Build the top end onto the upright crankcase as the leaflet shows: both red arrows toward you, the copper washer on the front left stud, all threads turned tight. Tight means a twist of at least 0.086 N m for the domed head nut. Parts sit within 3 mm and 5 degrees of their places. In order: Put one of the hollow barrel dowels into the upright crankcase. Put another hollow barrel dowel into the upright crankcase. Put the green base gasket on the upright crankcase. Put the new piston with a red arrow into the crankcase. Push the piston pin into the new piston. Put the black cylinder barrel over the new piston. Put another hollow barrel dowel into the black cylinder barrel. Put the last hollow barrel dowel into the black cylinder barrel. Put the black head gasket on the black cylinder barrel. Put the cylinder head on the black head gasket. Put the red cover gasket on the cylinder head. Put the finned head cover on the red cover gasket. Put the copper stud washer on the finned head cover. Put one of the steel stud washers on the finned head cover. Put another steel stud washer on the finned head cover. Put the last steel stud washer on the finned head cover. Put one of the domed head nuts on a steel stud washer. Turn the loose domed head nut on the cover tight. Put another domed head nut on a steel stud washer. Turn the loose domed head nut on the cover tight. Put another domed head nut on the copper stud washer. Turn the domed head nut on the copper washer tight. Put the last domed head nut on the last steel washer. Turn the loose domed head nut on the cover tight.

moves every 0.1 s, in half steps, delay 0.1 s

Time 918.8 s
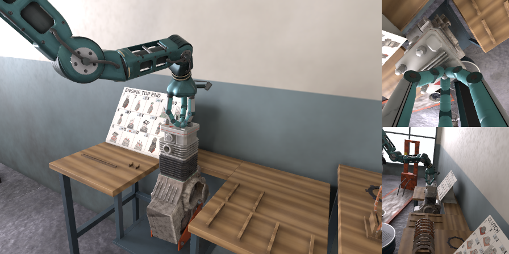C518 R495559443501600500479500402004t500489652i507504652m490506651e441508383

R494502502500550502500
R492502504500548502500
R492502506500532500500i485492490m519490489
hold
hold
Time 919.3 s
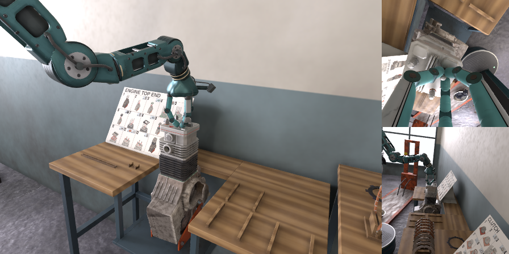C518 R495559442501600499444500417006t500488652i506504652m488507652e437511383

hold
Rt500508496i492496496m510495495
Rt500499500i499500500m501500500
Ri501500500m499500500
R494502508t500499500i501501500m499501500
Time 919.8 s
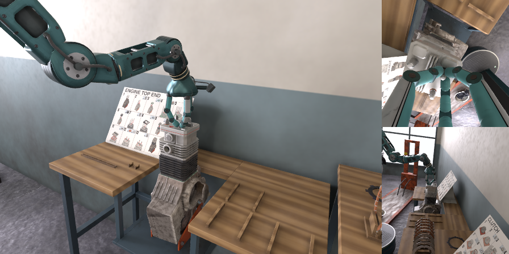C518 R495559442502600499443500418007t500487653i507504652m487507652e437511383

Rt500497500i504502499m497502500
Rt500492500i509505499m492504500
R498502504502500502500t500487500i513508500m488507501
Rt500485500i512507500m490506500
Rt500484501
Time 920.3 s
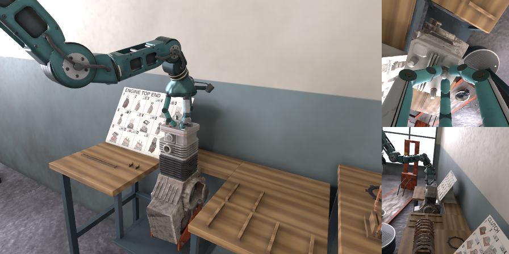C518 R494560442501600499443500418022t500483651i516509652m481511652e436511383

Rt500484502i505503501m495503501
Rt500484502
Rt500483503i503502501m499501501
Rt500482504
Rt500491504i499500500m501499500
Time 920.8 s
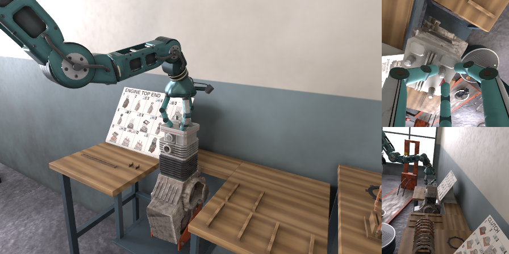C518 R494560442500600499443499418037t500477649i524514652m475515652e437511383

Rt500499502i492496497m507496498
Rt500505499i485491493m514492494
Rt500507498i485491493m517490493
Rt500497503i502501503m498501502
Ri506503505m495503504
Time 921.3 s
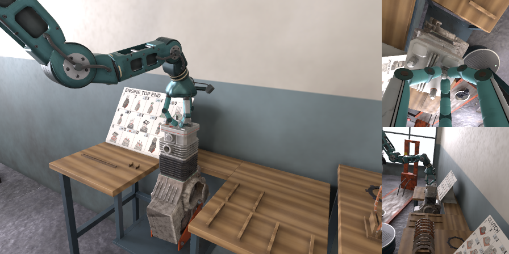C518 R494560443501600500443500418011t500484648i511506646m488507647e437511383

R500496502t500504499i494496498m506496498
Rt500494503i504502502m497501502
R502492506
R500484504
R502468504t500493502
